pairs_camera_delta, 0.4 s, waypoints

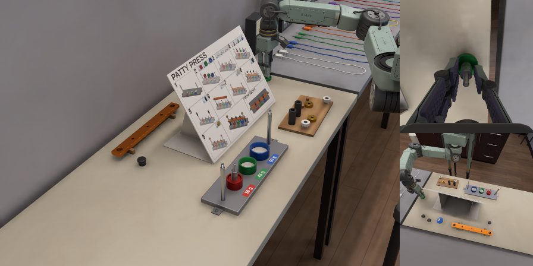R 257 -244 1854, 4 82 57, 59 -48 65, 24. Base. Camera 1756, -4 -82 -56

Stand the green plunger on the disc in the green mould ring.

position x=+0 y=+0 z=+0 rotation rx=+0.0 ry=-0.1 rz=+0.1 grip=-13 | base forward=+0 left=+0 turn_left=+0.0
